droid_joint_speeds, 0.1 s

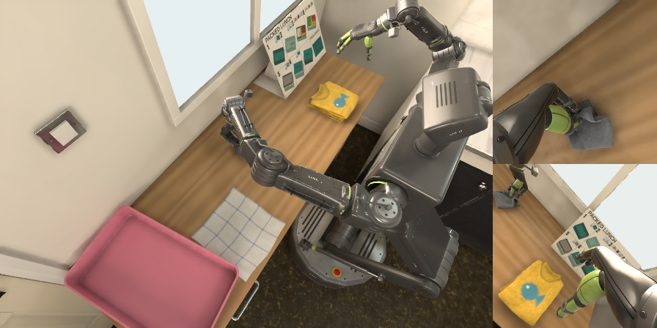R joints 109 84 -70 118 -82 89 -159, 379 -351 267, 0 -1 -100, 96 27 0, 96, tips 15 -12 123, 21 106 124, 4 106 125, -13 107 122, -28 104 102. L joints 98 17 -110 55 103 -75 41, 588 121 44, -51 -6 -86, -86 -7 51, 0, tips 15 -36 125, 22 -51 126, 4 -52 126, -13 -47 121, -27 -49 110. Torso joints 296. Base. Camera 175 624 980, 30 -39 -87, -80 -60 -1

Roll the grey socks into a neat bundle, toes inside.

[0.00, 0.00, 0.00, 0.00, 0.00, 0.00, 0.00, 0.00, 0.000, 0.000, 0.000, 0.000, 0.000, 0.000, 0.000, 0.000, 0.000, 0.000, 0.000, 0.000, 0.000, 0.000, 0.000, 0.01, 0.00, 0.01, 0.00, 0.00, -0.02, 0.00, 1.00, -0.021, 0.184, 0.100, 0.018, -0.168, 0.063, -0.007, -0.144, 0.043, -0.010, -0.125, 0.030, -0.030, -0.120, 0.015, 0.000, 0.000, 0.000, 0.00]
